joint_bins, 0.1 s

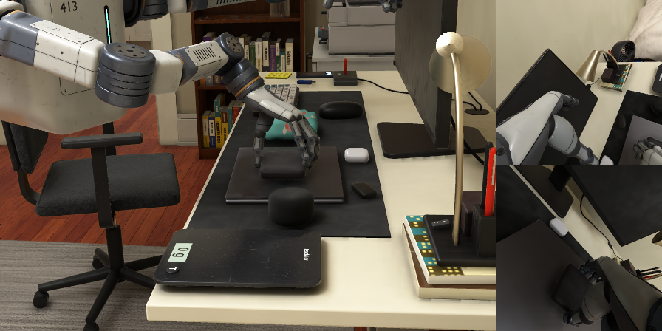R joints 71 -16 -95 84 -148 85 -113, 371 206 41, 12 -16 -98, 84 54 2, 76, tips 15 1 125, 21 93 125, 4 92 126, -13 88 122, -27 89 109. L joints 94 61 -54 98 75 -98 31, 476 283 320, 0 0 -100, -100 0 0, 96, tips 15 12 123, 21 -106 124, 4 -106 125, -13 -107 122, -28 -104 102. Torso joints 502. Camera 1094 -765 439, -61 73 -32, 78 63 -3

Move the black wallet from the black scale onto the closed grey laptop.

128 128 128 127 128 128 128 163 128 128 128 128 128 128 128 128 128 128 128 128 128 128 128 128 128 128 128 128 128 128 255 128 128 128 128 128 128 128 128 128 128 128 128 128 128 128 128
